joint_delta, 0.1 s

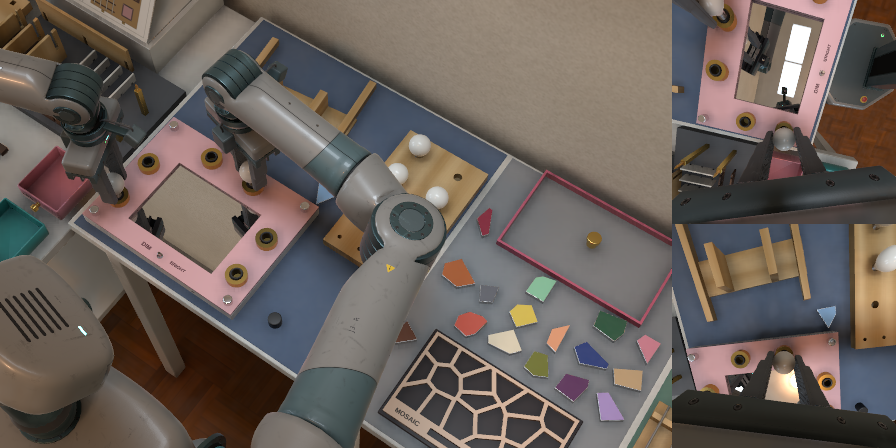R joints 82 -2 -82 80 80 -96 100, 585 136 852, 1 0 -100, -33 -94 0, 37. L joints 111 62 -120 131 89 -75 -5, 449 319 852, 0 0 -100, -95 -31 0, 37. Torso joints 621. Base. Camera -43 -431 2226, 40 25 -88, 51 -86 -2

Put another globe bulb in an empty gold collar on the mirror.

R493499508500492492634496 L501500496498500504163497 T499 B500500500
